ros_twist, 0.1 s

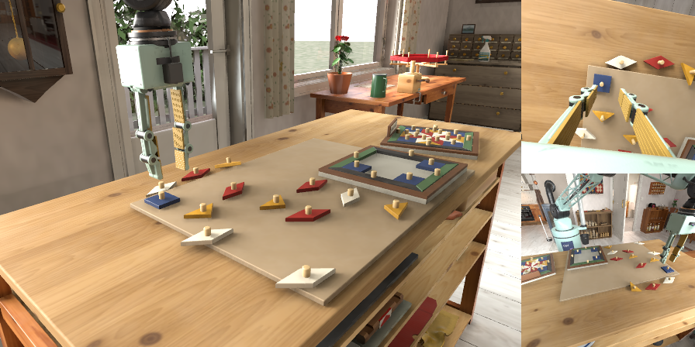R 836 654 928, -1 -2 -100, 0 -100 2, 56. Camera 152 1122 1198, 63 -70 -35, -75 -67 -2

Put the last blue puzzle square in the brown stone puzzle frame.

twist: {linear: {x: 0.022, y: 0.025, z: -0.056}, angular: {x: 0.00, y: 0.00, z: 0.00}}
gripper: {position: 0.056}
